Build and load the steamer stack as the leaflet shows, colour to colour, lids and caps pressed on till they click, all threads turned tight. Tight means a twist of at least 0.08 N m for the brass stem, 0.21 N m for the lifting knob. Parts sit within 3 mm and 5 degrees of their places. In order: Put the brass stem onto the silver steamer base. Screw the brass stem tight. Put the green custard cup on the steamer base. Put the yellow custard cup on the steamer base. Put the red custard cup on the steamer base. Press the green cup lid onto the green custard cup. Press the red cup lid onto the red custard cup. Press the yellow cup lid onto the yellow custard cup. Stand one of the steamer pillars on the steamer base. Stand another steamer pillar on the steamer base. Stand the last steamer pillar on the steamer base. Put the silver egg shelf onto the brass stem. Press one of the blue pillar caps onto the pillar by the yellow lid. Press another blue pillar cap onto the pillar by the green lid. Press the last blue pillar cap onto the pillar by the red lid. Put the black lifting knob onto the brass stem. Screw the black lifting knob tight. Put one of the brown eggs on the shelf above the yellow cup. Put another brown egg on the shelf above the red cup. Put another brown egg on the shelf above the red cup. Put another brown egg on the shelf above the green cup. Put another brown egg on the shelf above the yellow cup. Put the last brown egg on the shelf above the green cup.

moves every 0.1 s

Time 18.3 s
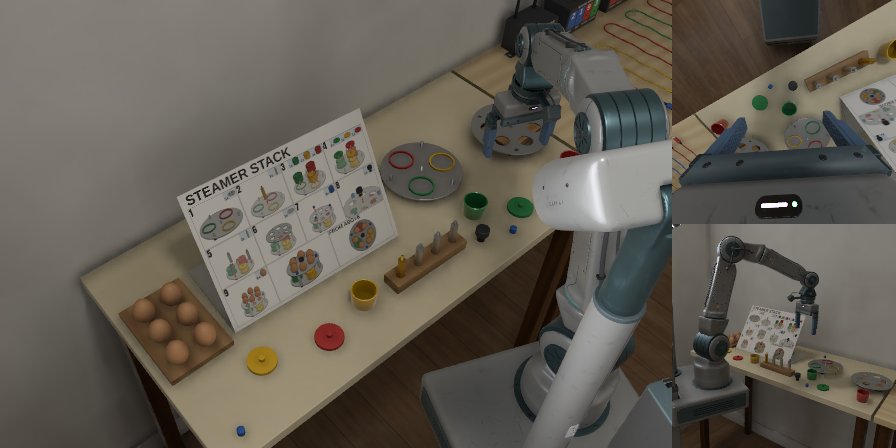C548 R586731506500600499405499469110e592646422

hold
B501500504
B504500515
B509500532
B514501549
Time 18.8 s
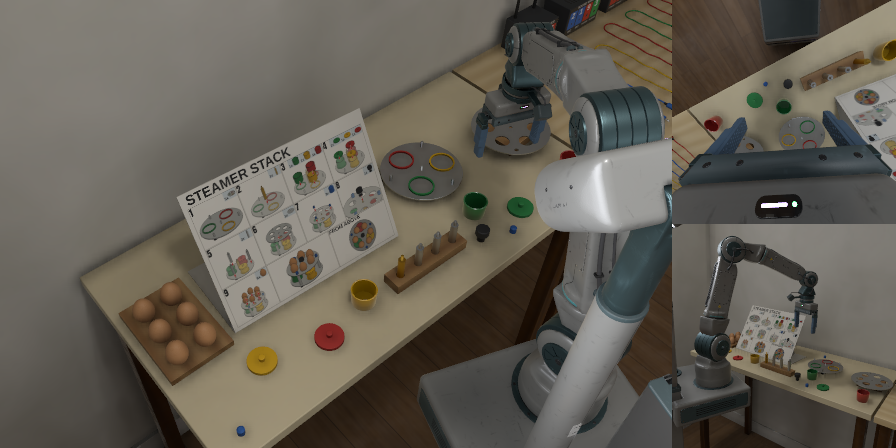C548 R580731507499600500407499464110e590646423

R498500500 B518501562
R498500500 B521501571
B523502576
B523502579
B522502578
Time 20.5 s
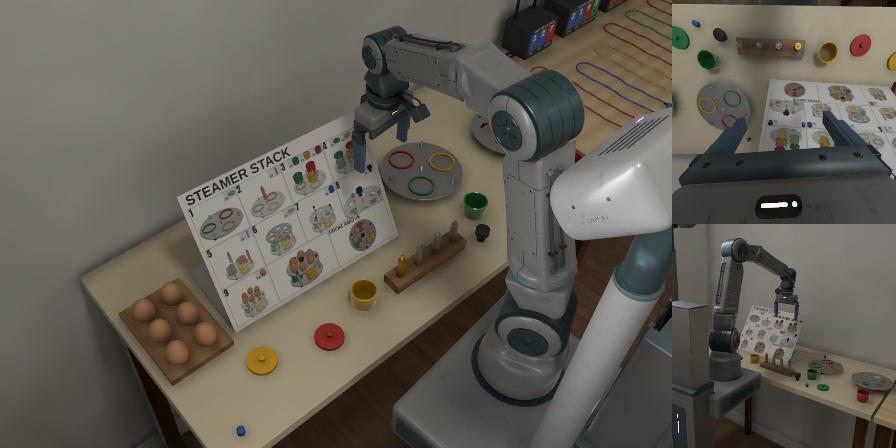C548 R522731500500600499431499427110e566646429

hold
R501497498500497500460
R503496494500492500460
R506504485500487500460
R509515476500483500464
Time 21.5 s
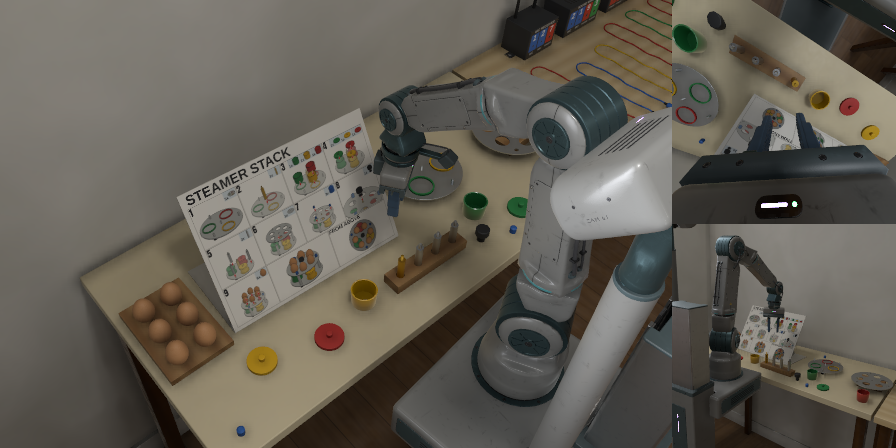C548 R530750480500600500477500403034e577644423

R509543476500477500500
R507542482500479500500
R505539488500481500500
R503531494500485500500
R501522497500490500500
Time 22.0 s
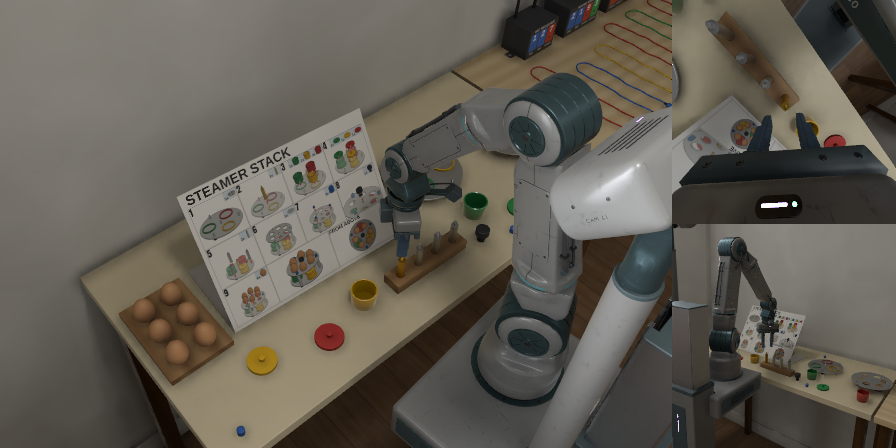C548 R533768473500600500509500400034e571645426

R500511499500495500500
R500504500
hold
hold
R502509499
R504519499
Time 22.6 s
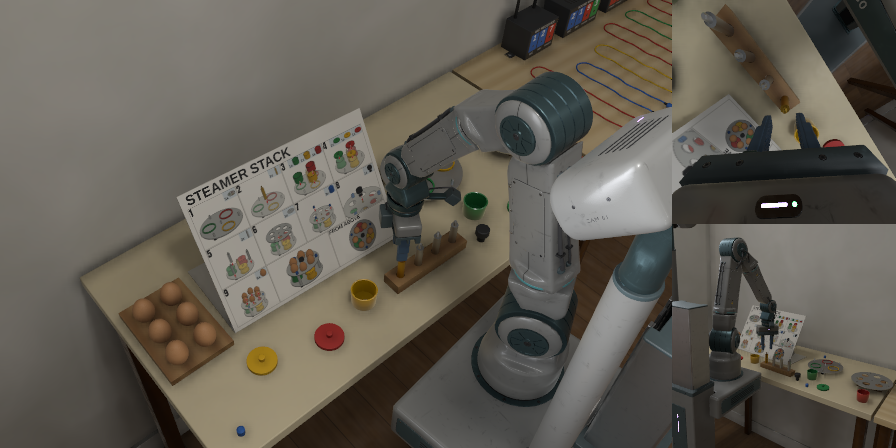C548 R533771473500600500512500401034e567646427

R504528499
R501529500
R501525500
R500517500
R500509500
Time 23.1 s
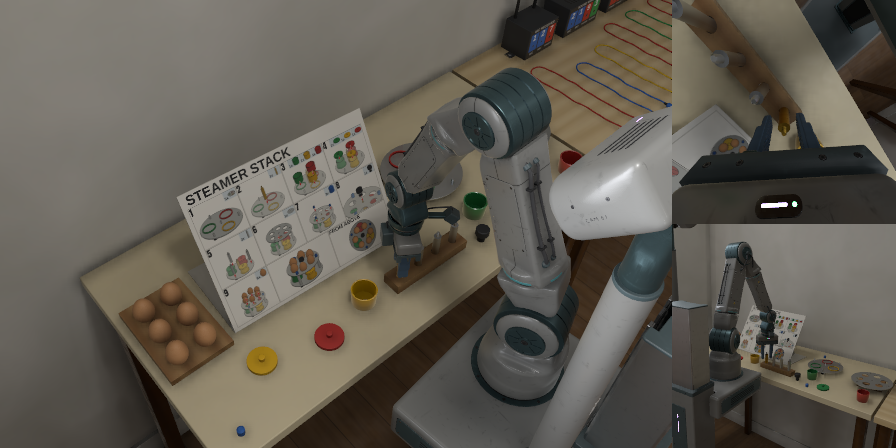C548 R534784473500600500511500401034e557649434

R500503500
hold
R500499500500500500466
hold
R500500500
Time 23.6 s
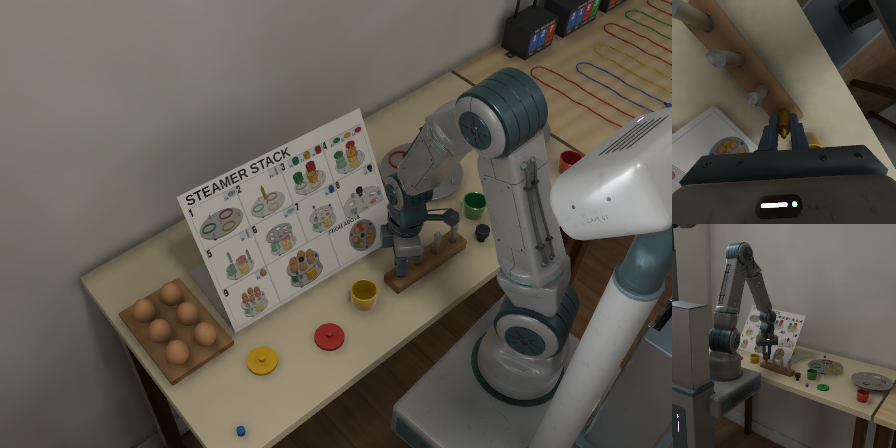C548 R534784473500600500511500401015e556650434

hold
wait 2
R500494500
R500488500
R500482500
R500477501501499500500
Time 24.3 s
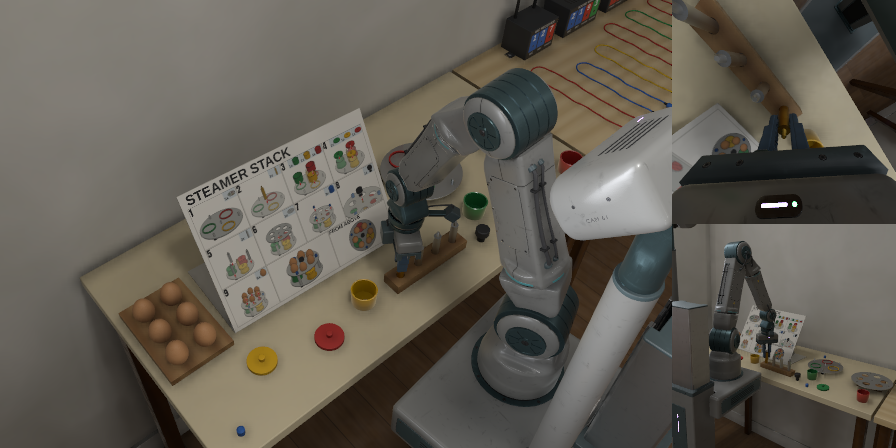C548 R534780473500600500511500401015e559648432

R501470504501492500500
R502465507500484500500
R504465515499477500500
R505468524500474500500
R507474533500473499500
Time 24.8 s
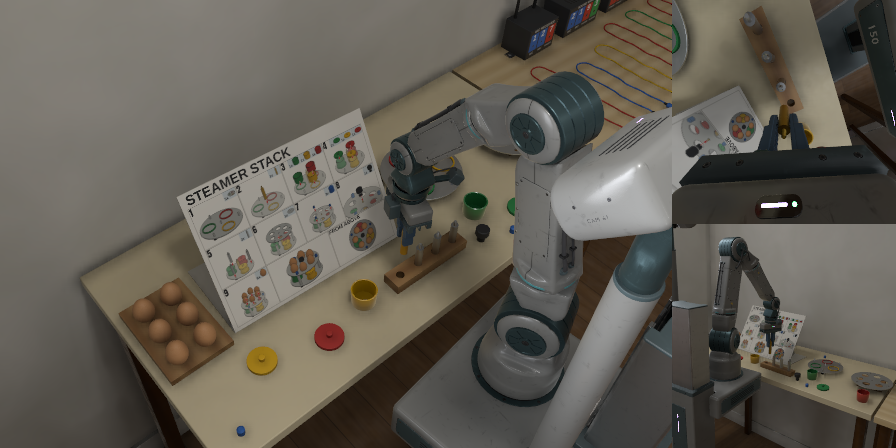C548 R535765478500600500539500408015e572645427

R509479538500473499500
R510485544500473499500
R510490549501473500500
R511494553501473500500e477509526
R512497555500473500500
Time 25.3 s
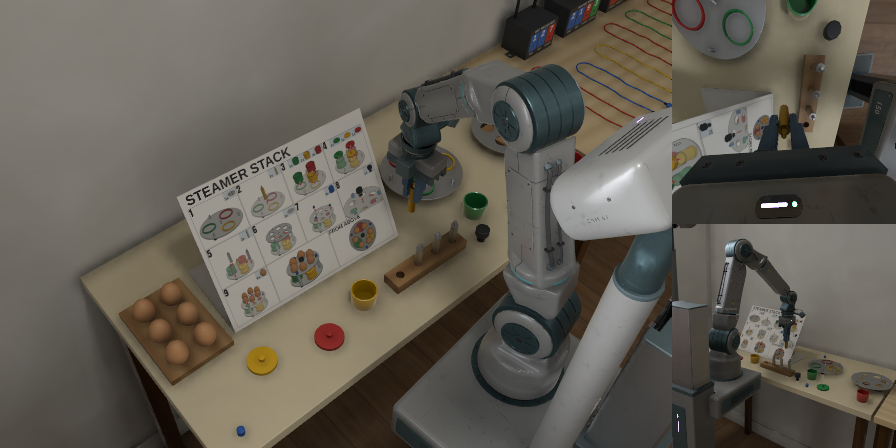C548 R539757501500600500576500435015e566647435

R512499556500473500500
R513501556501473500500
R513503555501473500500
R512504554500473500500
R511507552500473499500
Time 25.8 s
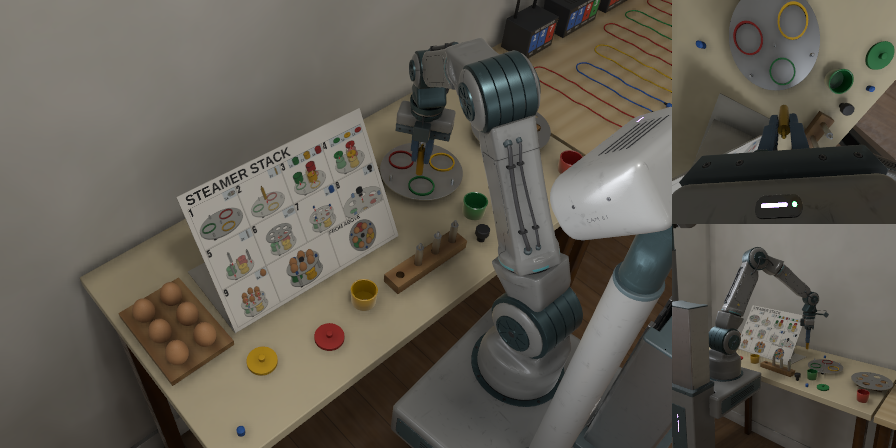C548 R545758528500600500597500476015e558655454

R510511548500473499500e509520542
R508515539500475500500e527517541
R508516532500478500500e543516539
R507518527501479501500e549518536
R505523523501479501500e550522536
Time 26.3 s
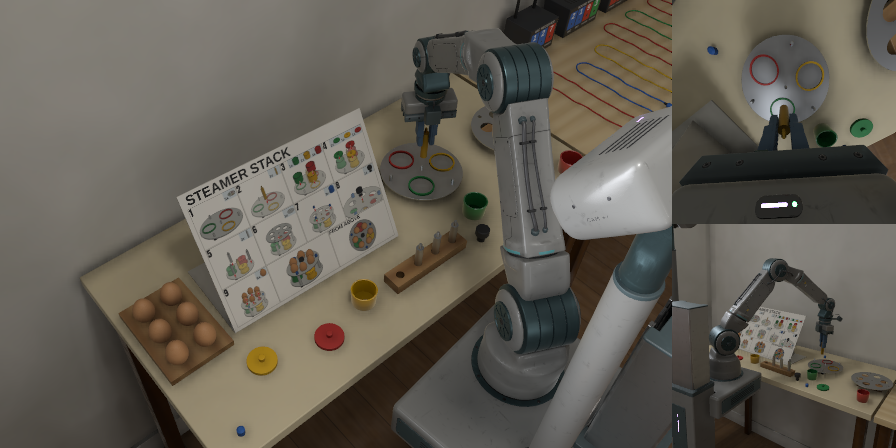C548 R549766548501600499598499518015e572665474

R503526517500480501500e546525533
R501524510500485500500e535522525
R500517504501490500500e522515515
R499508501501495500500
hold
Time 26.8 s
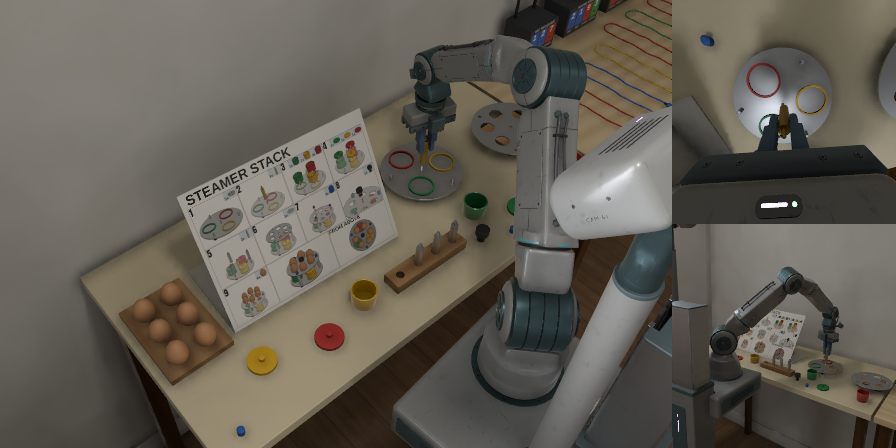C548 R550775553500600500591500541015e587674485

R499500500
hold
hold
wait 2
R499501500
R498503500e505504503
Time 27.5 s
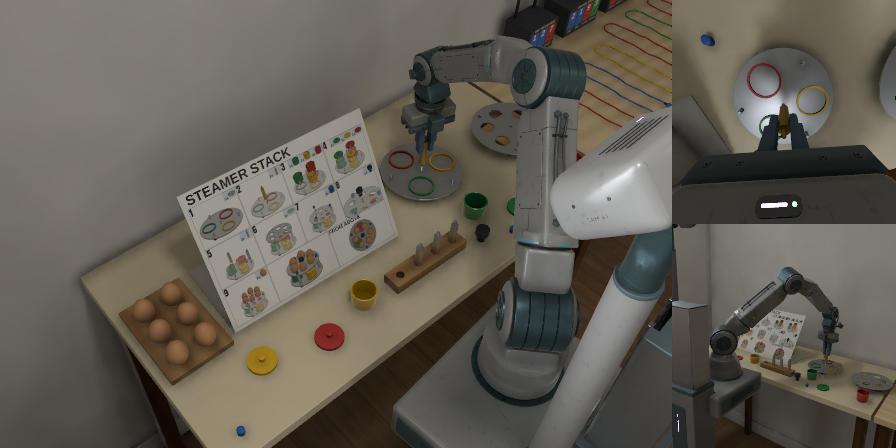C548 R550776553500600500591500541015e586674486

R499504500e508506504
R500505500e508506504
R500505500e506505504
R499505499e506504504
R500505500e506505504
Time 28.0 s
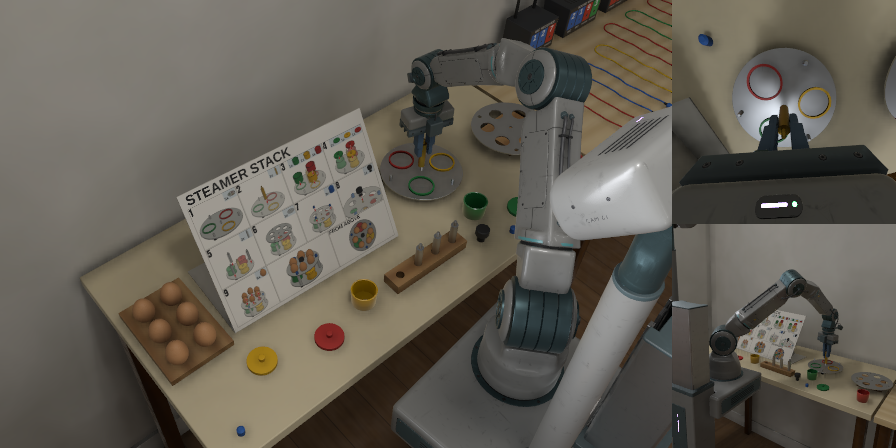C548 R549778553500600501591500541015e590676488

R501507500e506506504
R500500500e499499499
R501500500
hold
hold
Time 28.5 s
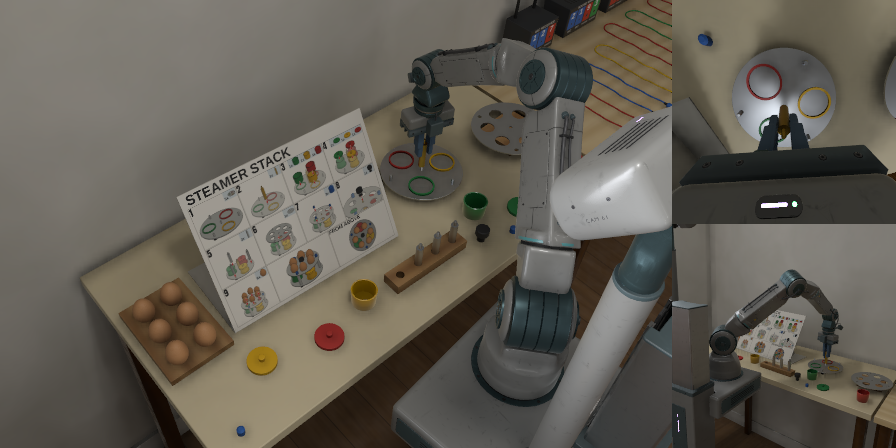C548 R549778553500600500591500541015e590677488

hold
hold
R500499500
R500498500
R500497500e506502501
Re506502501
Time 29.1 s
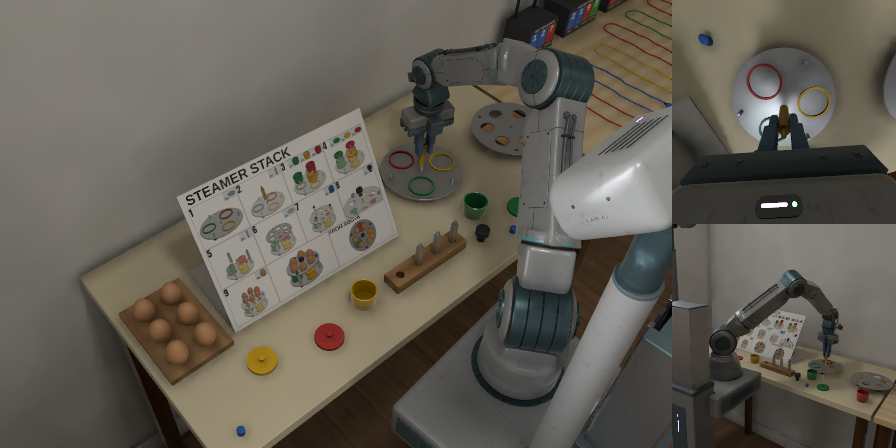C548 R549777553500600500591500541015e591677488

R501500500
R501502500
R500504500
R500505500e504504503
R500505500
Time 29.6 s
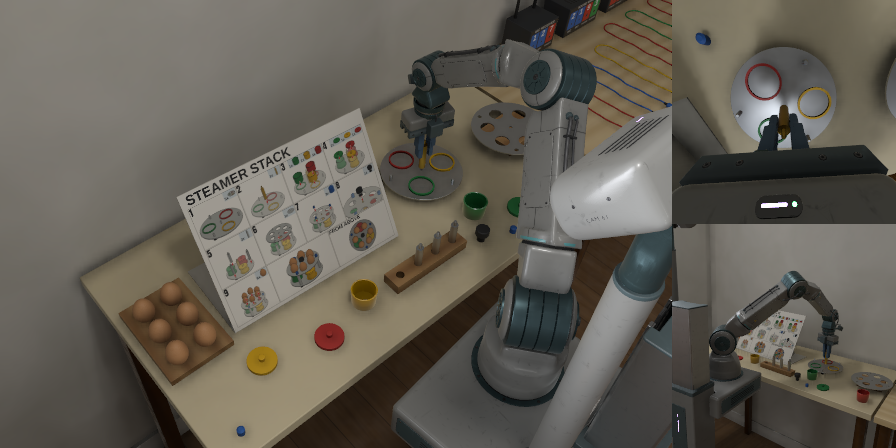C548 R550779553500600500591500541015e592678489

R500505500
R500504500
hold
R500500500
hold
hold
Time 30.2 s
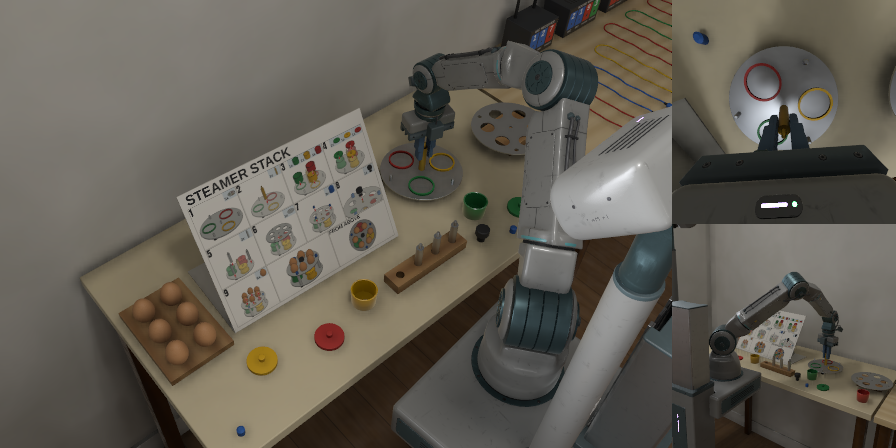C548 R550780553500600500591500541015e593679489

hold
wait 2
R500501500500512500500
R500502500500526500500
R500502500500542500500
R499502501500553500500
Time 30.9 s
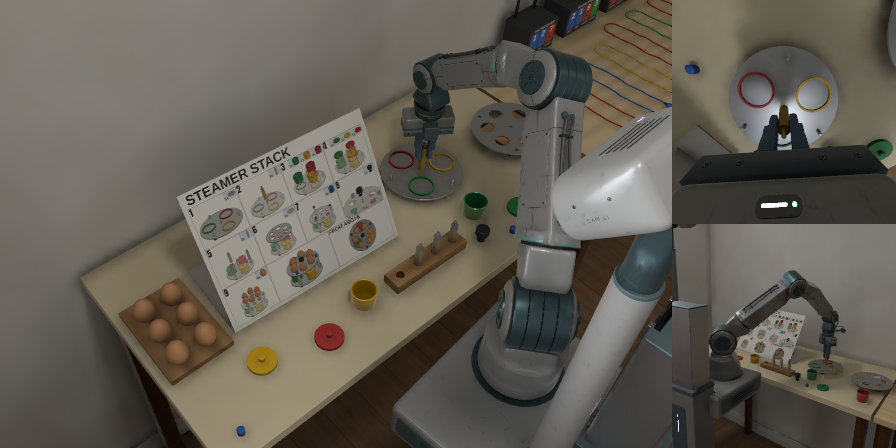C548 R550780553499600500600501501015e590677488

R499502501500560500500
R499502501500562500500
R500502501500563500500
R500502501501563500500
R500502501501562500500
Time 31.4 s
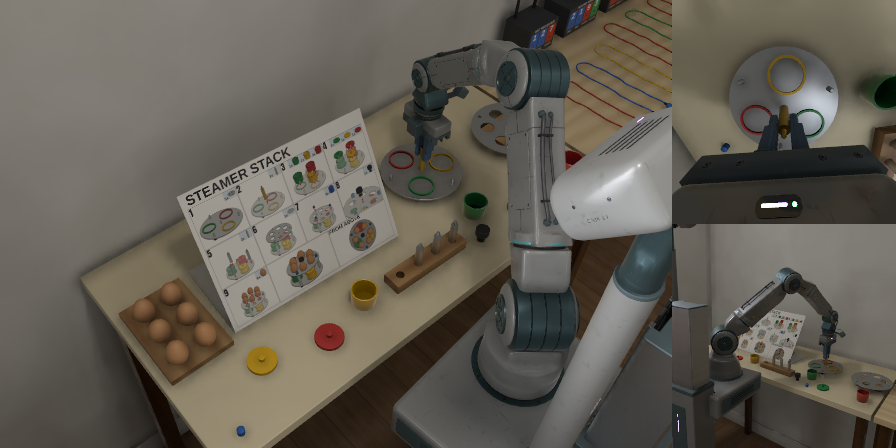C548 R549781553500600500549500413015e580674486

R500502501501562500500
R500502501501562500500
R500502501501562500500
R500501501501562500500
R500501500501562500500
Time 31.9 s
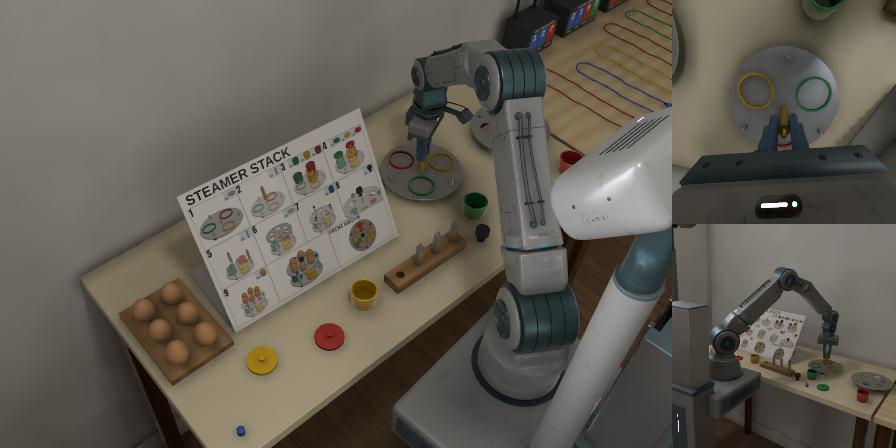C548 R549781553500600499448499415015e571673484

R500501500501562500500
R500501500501562500500
R500501500502562500500
R500501500502562500500
R500501500501562500500
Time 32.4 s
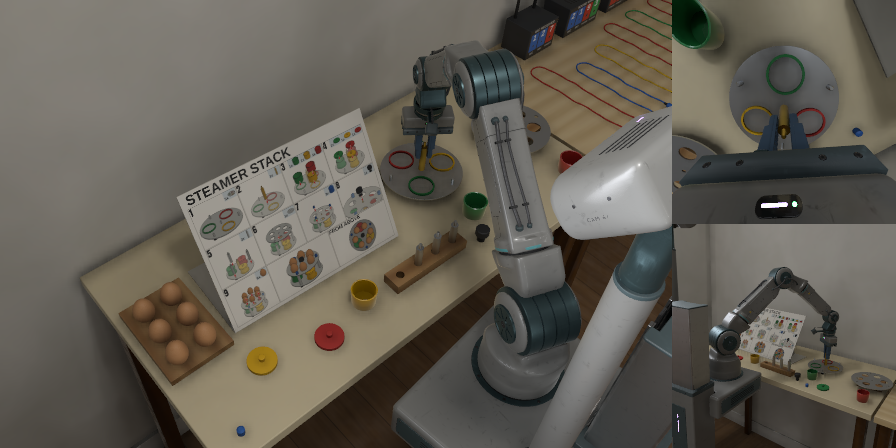C548 R550781554500600500400500505015e562673482

R500501499501562500500
R500501499501562500500
R499501499501562500500
R499501499501561500500
R499501499501561500500
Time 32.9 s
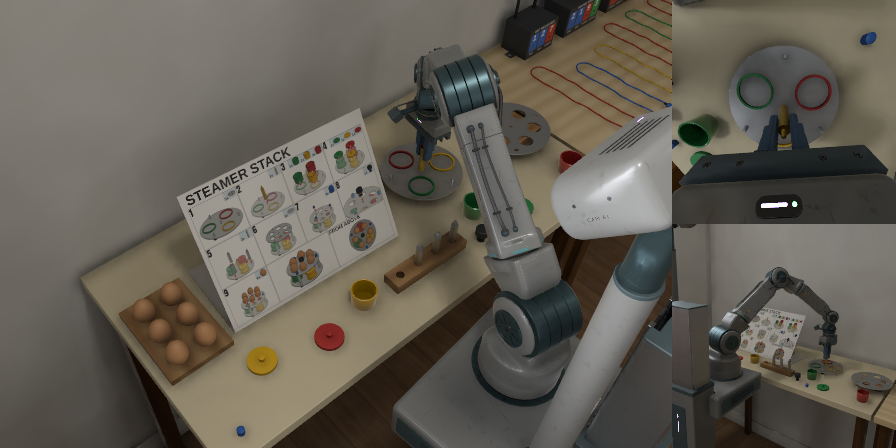C548 R550781553500600500456500590015e552675479

R499501499501562500500
R498501499501562500500
R498501500501561500500
R498501500501561500500
R498500500501562500500
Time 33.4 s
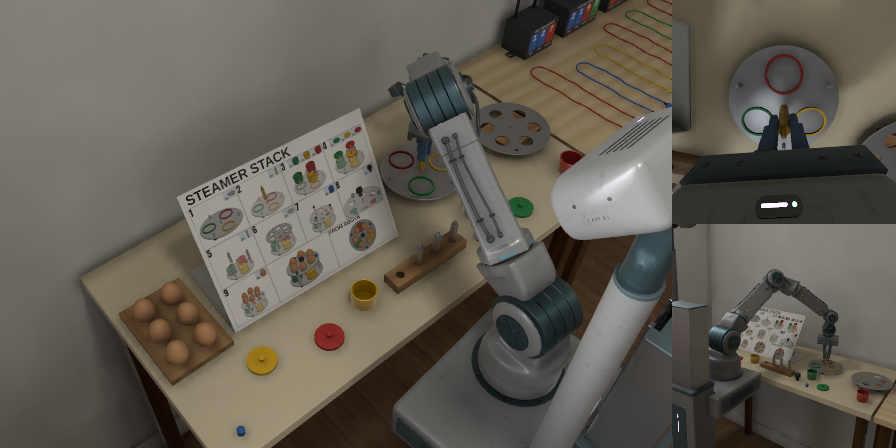C548 R550781553500600499557501582015e542679477

R498499500501560500500
R498498500501550500500
R498497500501537500500
R498497500501520500500
R499497500
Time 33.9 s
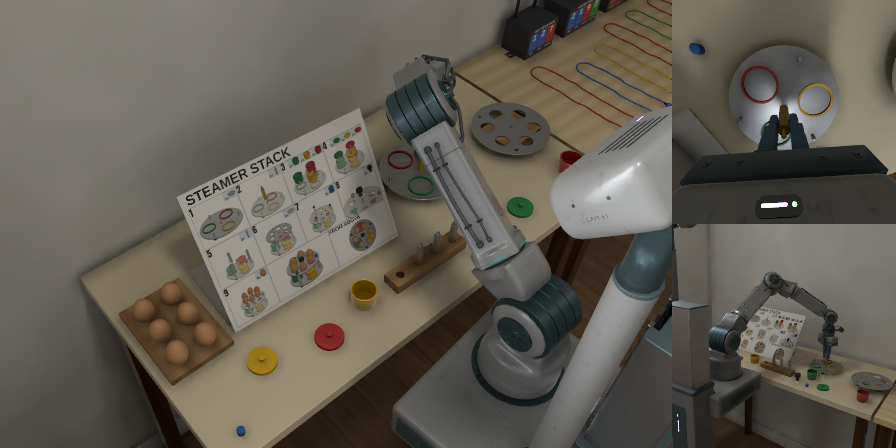C548 R550781553500600499596500529015e536683476

R500497500501501500500
hold
hold
R500499500500500500500
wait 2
R500499499
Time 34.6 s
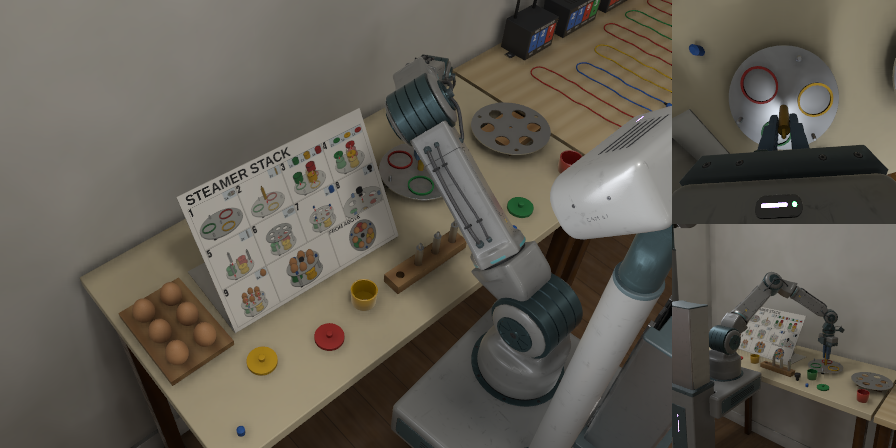C548 R550781553500600499596501529015e535683476

R500499499500500500511
hold
hold
hold
hold
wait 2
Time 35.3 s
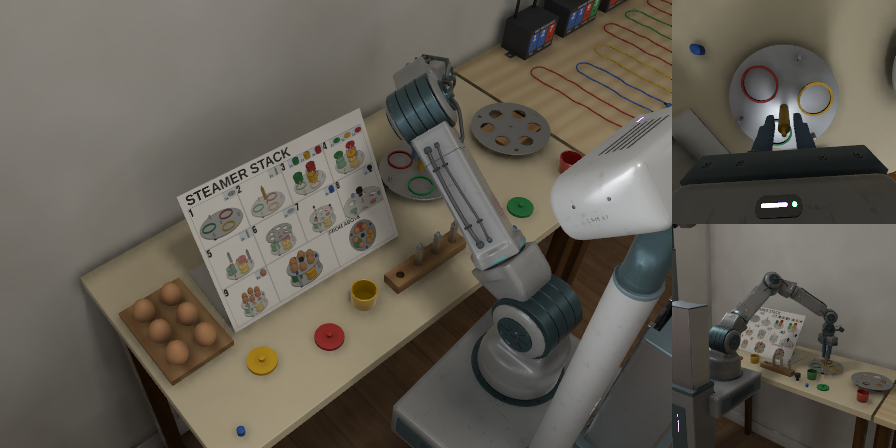C548 R550781553500600499596501529026e536683476

R500500501501491500500
R500499500501478500500
R501498500500461500500
R501499500500447499500
R500500501500438499500
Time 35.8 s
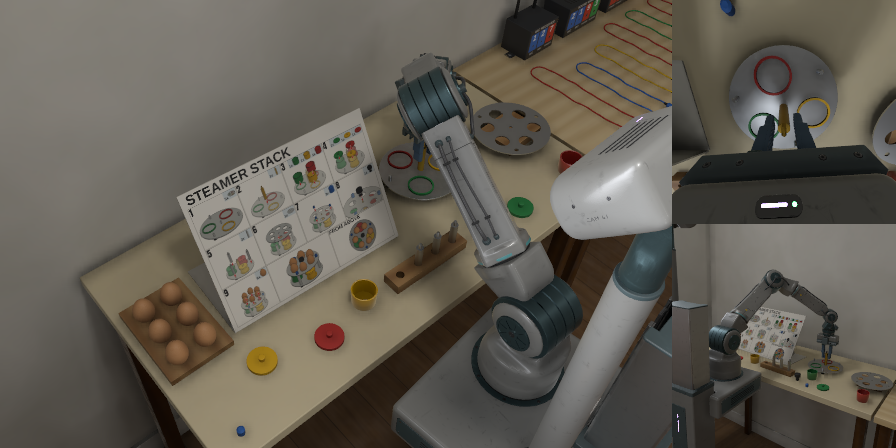C548 R550781553500600500563500577026e540680476

R500500500500435500500
R500500500499435500500
R501500500499436500500
R500500500500435499500
R500500500500435500500
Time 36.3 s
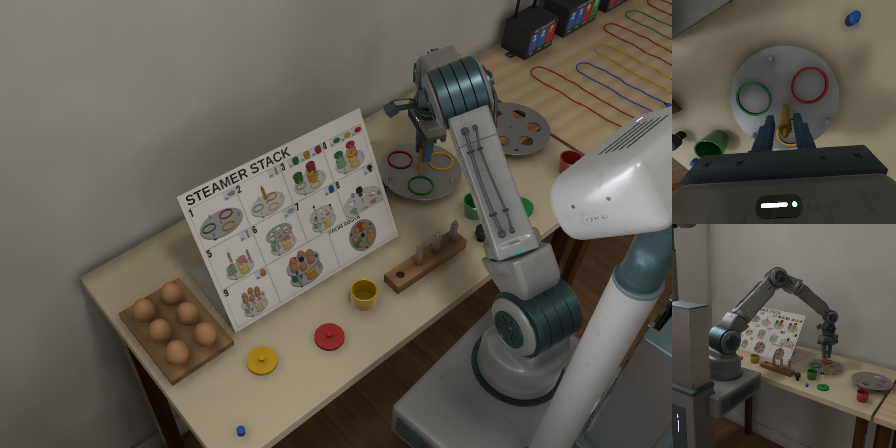C548 R550781553500600500458500591026e550675478

R500500500500435500500
R501500500499436500500
R500500500499435499500
R500500500500435499500
R500500500500435500500
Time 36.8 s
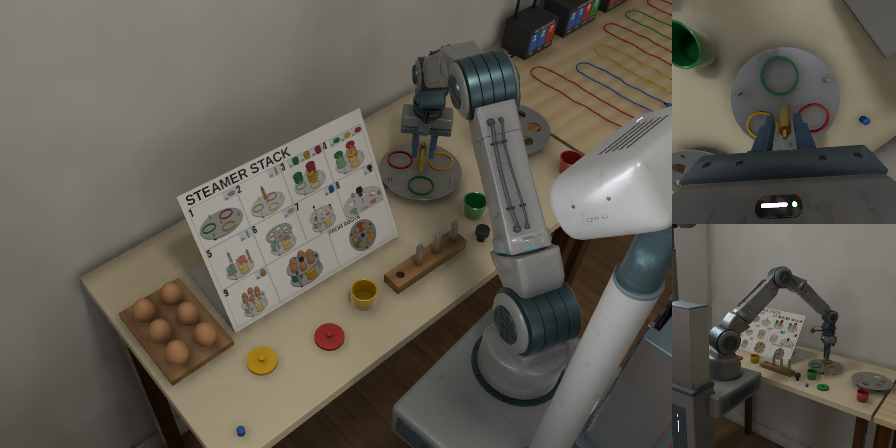C548 R549781553500600500400500501026e560673481

R501500500499436500500
R500500500499436499500
R500500500500435499500
R500500500500435500500
R501500500499435500500
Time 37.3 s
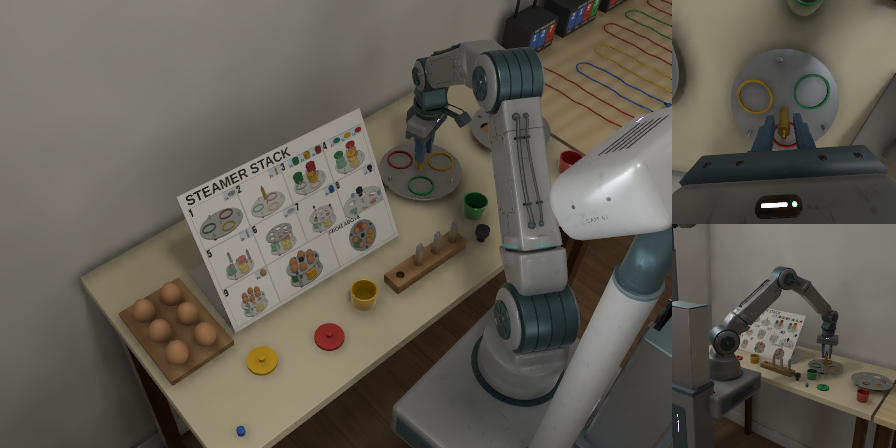C548 R550780553500600500455500411026e570672483

R500501500499435500500
R499501500500435499500
R500500500500435500500
R500500500500436500500
R501500500499436500500
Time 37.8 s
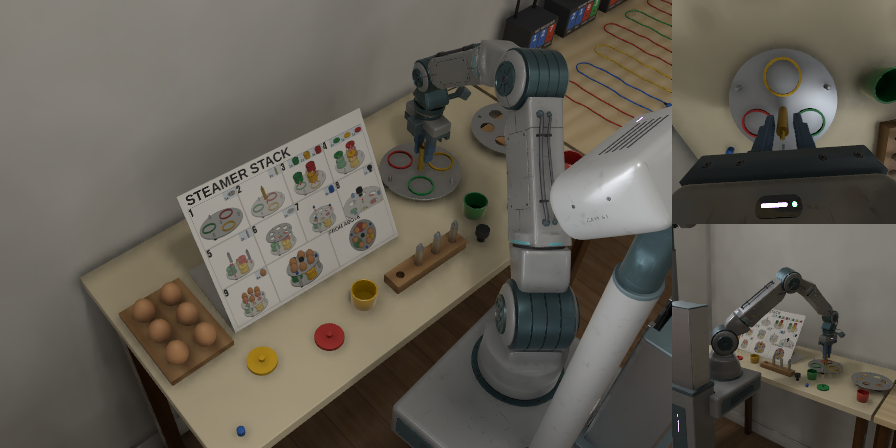C548 R550780553500600500561500421026e580674486

R500500500500435499500
R500500500500435499500
R500500500500436500500
R500500500499444500500
R500500500499456500500
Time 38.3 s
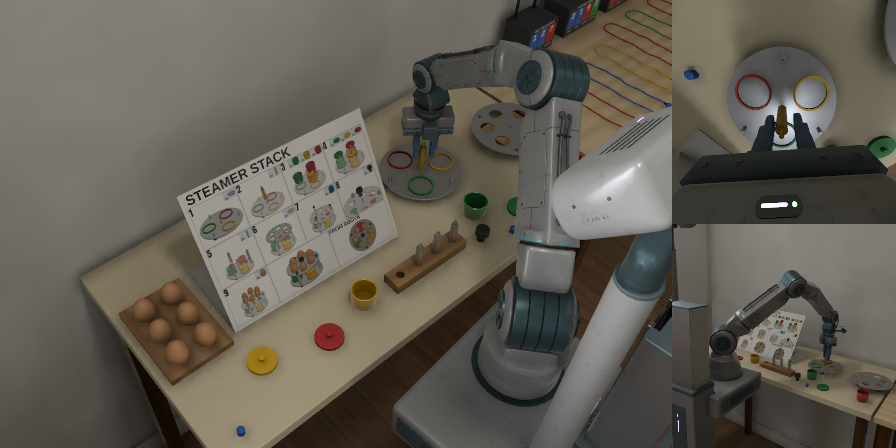C548 R550780553500600500599500514026e589677488

R500500500500474500500
R500500500500489500500
hold
hold
hold
R500500499500500500474
